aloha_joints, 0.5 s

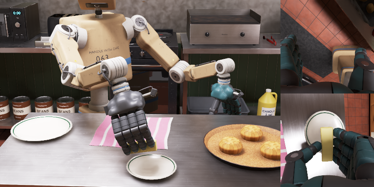R joints 65 34 48 29 -86 44, 818 -410 991, 47 0 -88, 59 -74 31, 28, tips 0 -29 180, 43 25 183, 14 25 183, -14 25 183, -43 25 183. L joints 40 24 76 24 -113 96, 613 333 807, 0 0 -100, 0 -100 0, 156, tips 0 97 180, 43 -93 183, 14 -93 183, -14 -93 183, -43 -93 183. Torso joints 463. Camera 1706 -1188 1592, -70 62 -34, 67 75 -1
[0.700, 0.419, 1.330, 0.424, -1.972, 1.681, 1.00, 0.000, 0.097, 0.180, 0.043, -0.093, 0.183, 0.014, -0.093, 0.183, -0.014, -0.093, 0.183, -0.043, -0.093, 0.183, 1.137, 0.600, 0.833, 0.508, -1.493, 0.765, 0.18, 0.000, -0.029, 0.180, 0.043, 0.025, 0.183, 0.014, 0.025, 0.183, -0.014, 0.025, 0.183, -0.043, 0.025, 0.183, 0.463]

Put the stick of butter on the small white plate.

[0.701, 0.419, 1.327, 0.425, -1.971, 1.681, 1.00, 0.000, 0.097, 0.180, 0.043, -0.093, 0.183, 0.014, -0.093, 0.183, -0.014, -0.093, 0.183, -0.043, -0.093, 0.183, 1.128, 0.595, 0.833, 0.504, -1.473, 0.770, 0.09, 0.000, -0.023, 0.178, 0.043, 0.023, 0.183, 0.014, 0.023, 0.183, -0.014, 0.023, 0.183, -0.043, 0.023, 0.183, 0.463]
